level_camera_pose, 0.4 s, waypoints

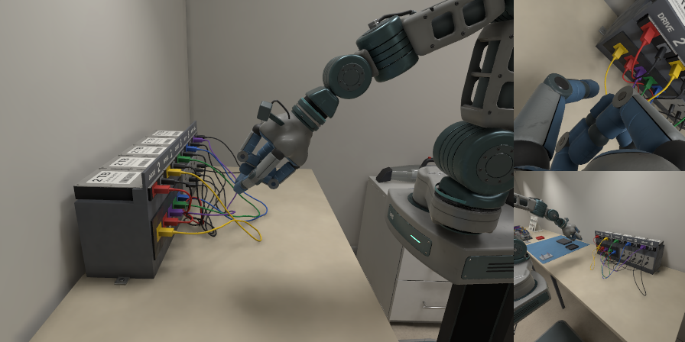R -21 219 563, -65 76 1, 2 0 100, 8, tips 0 -14 157, -23 0 95, 0 14 158, 16 0 125. Base. Camera 434, 1 33 95, 100 -3 0
R495555391435576501502500600008t500500500i500500500m500500500r500500500 B500500500

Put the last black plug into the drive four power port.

R495552391435576501502500600088t500455500i578500562m500545500r426500532
